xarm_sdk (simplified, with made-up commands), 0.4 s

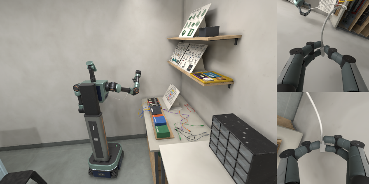R 592 -421 1121, 43 32 -85, 59 61 53, 5, tips 0 -13 129, 12 8 130, -12 11 131. L 470 26 993, 41 -91 -7, -27 -5 -96, 2, tips 0 10 146, 12 -10 147, -12 -9 147. Base. Camera -1553 -856 1800, 92 17 -35, 15 -99 -8
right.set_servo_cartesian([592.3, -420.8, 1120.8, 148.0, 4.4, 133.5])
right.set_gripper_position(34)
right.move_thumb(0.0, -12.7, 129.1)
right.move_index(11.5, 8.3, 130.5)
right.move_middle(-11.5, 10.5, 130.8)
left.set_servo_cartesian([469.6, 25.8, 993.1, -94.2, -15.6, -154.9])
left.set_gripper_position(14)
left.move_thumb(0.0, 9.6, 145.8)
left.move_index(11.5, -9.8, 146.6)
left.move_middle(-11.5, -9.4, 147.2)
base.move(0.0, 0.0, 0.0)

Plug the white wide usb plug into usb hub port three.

right.set_servo_cartesian([580.4, -473.1, 1034.2, 159.1, 2.5, 121.9])
right.set_gripper_position(0)
right.move_thumb(0.0, -2.0, 121.8)
right.move_index(11.5, -0.2, 124.9)
right.move_middle(-11.5, -0.4, 125.0)
left.set_servo_cartesian([477.2, 15.5, 980.9, -92.2, -5.8, -157.4])
left.set_gripper_position(0)
left.move_thumb(0.0, -10.6, 135.0)
left.move_index(11.5, 5.7, 139.9)
left.move_middle(-11.5, 6.9, 139.9)
